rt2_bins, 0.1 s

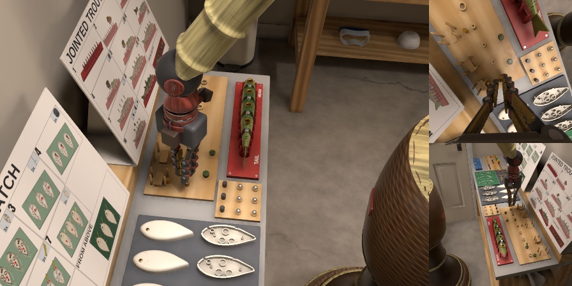R 614 72 65, 0 0 -100, -97 26 0, 9. Base. Camera 397 633 852, 17 -63 -76, -96 -28 2

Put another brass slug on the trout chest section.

0 123 110 134 128 127 139 255 128 128 128
